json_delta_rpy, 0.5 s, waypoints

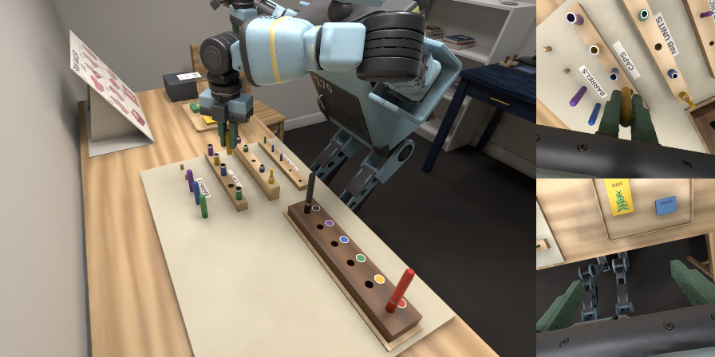R 340 -208 245, 0 0 -100, 0 -100 0, 110. L 546 153 144, 1 -1 -100, -69 72 -1, 13. Base. Camera 759 741 534, -38 -68 -63, -88 47 2

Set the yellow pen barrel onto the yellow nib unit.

{"right": {"position": {"x": -0.3, "y": 0.2, "z": 0.3}, "rotation": {"roll": -0.1, "pitch": 0.0, "yaw": 0.0}}, "left": {"position": {"x": -64.9, "y": 79.0, "z": 8.4}, "rotation": {"roll": 0.2, "pitch": 0.7, "yaw": 55.6}, "grip": 0.00}, "base": {"forward": -0.1, "left": 0.1, "turn_left": 0.0}}
